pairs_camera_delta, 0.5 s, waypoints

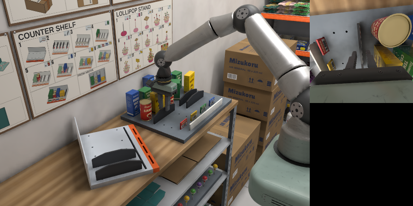R 42 17 1325, 3 89 45, -79 -25 56, 26. Base. Camera 688, -3 -89 -45

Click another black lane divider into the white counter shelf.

position x=+0 y=+11 z=+5 rotation rx=-0.1 ry=-0.3 rz=+0.5
